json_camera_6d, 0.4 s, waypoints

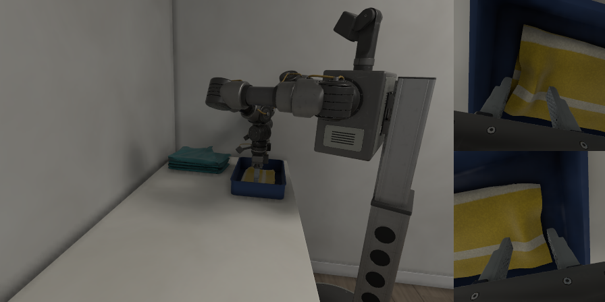R 175 68 1403, -3 96 28, 17 -27 95, 52. L 132 123 1205, -3 96 28, 17 -27 95, 52. Base. Camera 503, 3 -96 -27
{"right": {"position": [0.175, 0.068, 1.403], "rotation": [-0.986, -0.078, 0.150, 0.166, -0.268, 0.949], "gripper": 0.052}, "left": {"position": [0.132, 0.123, 1.205], "rotation": [-0.986, -0.079, 0.150, 0.166, -0.270, 0.948], "gripper": 0.052}, "base": [0.000, 0.000, 0.000]}

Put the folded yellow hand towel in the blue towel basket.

{"right": {"position": [0.179, -0.066, 1.365], "rotation": [-0.985, -0.077, 0.151, 0.167, -0.269, 0.949], "gripper": 0.052}, "left": {"position": [0.136, -0.011, 1.164], "rotation": [-0.986, -0.076, 0.151, 0.167, -0.295, 0.941], "gripper": 0.052}, "base": [0.000, 0.000, 0.000]}
